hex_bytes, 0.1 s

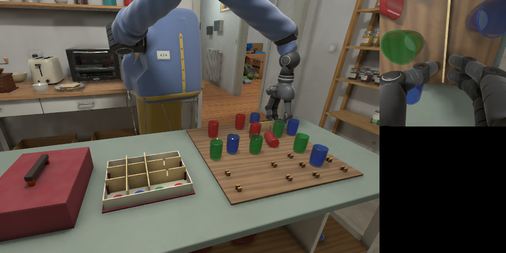R 397 352 828, 0 100 -1, -27 1 96, 17, tips 0 -21 177, 15 19 178, -15 19 179. Base. Camera 404, 0 42 91, 100 -1 0

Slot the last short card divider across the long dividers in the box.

800800800800800800F358008008008008008008007F3800800800800
